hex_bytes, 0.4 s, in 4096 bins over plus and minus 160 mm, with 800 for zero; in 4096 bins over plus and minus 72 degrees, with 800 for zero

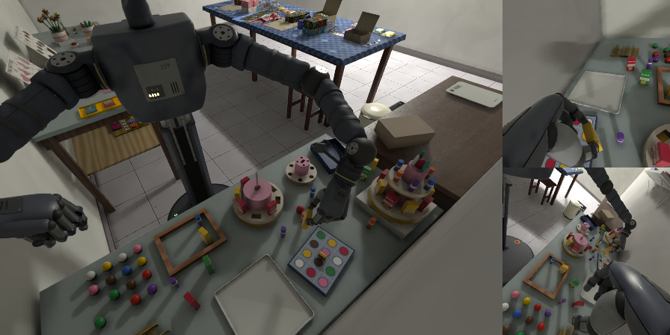R -372 387 211, 0 100 0, 83 0 56, 25, tips 15 19 125, 15 74 125, 6 43 74, -10 40 66, -21 39 59. L 140 587 357, -40 91 13, 24 -4 97, 16, tips 15 -25 124, 15 -67 125, 7 -45 63, -10 -43 56, -22 -42 51. Base. Camera 740, -4 73 69, 100 5 0

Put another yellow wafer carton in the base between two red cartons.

800800800800800800BD580080080080080080080080080080080080080080080092B7BD88D755802970FDE800800800800800800800800800800800800800800800800800800
